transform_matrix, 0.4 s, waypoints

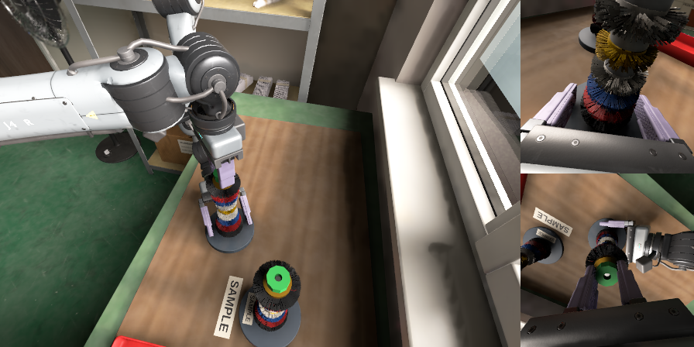R 338 -1 240, 0 0 -100, -79 61 0, 31. L 341 -5 41, 60 -66 -46, -74 -67 0, 88. Base. Camera 516 -263 615, -23 60 -77, 92 38 2
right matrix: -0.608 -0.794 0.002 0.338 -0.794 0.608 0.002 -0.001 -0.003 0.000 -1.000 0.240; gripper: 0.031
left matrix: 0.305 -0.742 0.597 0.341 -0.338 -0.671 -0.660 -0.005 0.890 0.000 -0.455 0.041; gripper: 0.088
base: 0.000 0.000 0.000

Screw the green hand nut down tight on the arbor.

right matrix: -0.999 -0.033 0.003 0.336 -0.033 0.999 0.000 -0.001 -0.003 0.000 -1.000 0.240; gripper: 0.022
left matrix: 0.327 -0.741 0.586 0.336 -0.361 -0.671 -0.648 -0.001 0.873 0.000 -0.487 0.030; gripper: 0.087
